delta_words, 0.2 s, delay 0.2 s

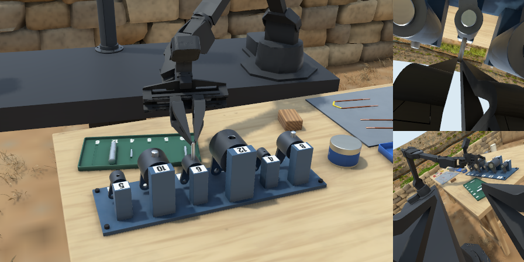R -437 283 878, 99 8 -14, -15 20 -97, 66. L -4 367 654, 15 35 -93, 99 0 16, 5. Camera 480, 0 48 88, 100 -1 0

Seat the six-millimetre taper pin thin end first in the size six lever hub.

R right 0 L down 14 tipaway 0 close 5
